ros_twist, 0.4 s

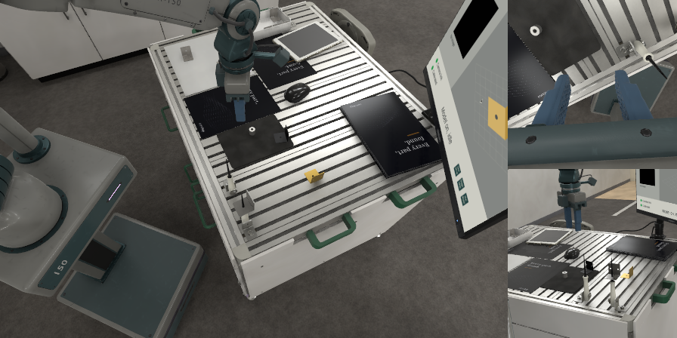R 430 383 246, -1 -1 -100, 34 -94 0, 45. Camera 633 -35 723, -20 48 -85, 94 35 -2

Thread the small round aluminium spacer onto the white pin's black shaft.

twist: {linear: {x: -0.045, y: 0.182, z: -0.124}, angular: {x: 0.00, y: 0.00, z: 0.16}}
gripper: {position: 0.045}
